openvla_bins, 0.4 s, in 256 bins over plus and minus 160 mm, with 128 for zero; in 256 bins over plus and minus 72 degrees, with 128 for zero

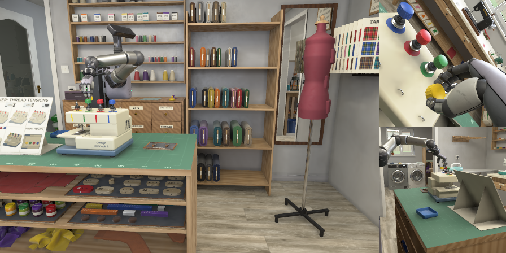R -515 -152 1289, 0 98 20, 0 20 -98, 20, tips 13 22 104, 20 54 105, 6 55 105, -9 36 47. Base. Camera 388, 0 -98 -21

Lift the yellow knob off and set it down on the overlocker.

128 154 133 128 133 129 16 128 128 128 128 128 128 129 129 129 128 128 128 128 128 128
